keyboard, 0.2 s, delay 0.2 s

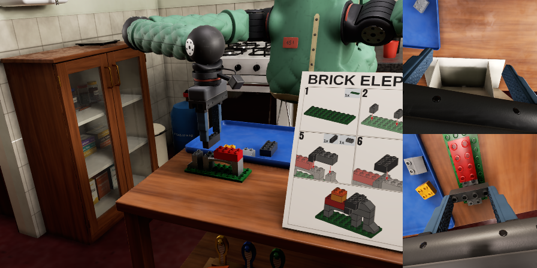R 3 293 821, 0 100 0, -49 0 -87, 56. L 484 81 760, 0 100 0, 80 0 -60, 110. Camera 400, -2 34 94, 100 7 0

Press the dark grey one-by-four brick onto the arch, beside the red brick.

R> d1 f7 s1 x12
